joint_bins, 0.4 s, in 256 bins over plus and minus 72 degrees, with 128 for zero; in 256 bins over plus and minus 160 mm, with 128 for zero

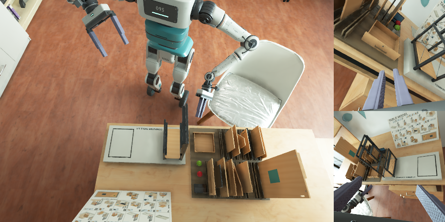R joints 99 48 -65 104 104 -71 -131, 505 -72 502, 38 65 -66, 35 -76 -55, 128. L joints -18 69 -31 113 -36 -38 -23, 451 405 55, 86 9 -50, 45 -58 68, 19. Torso joints 380. Base. Camera 987 384 1108, -41 -16 -90, -39 92 2

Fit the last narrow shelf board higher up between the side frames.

128 127 128 127 128 128 128 255 129 128 128 127 128 128 128 38 128 142 128 132
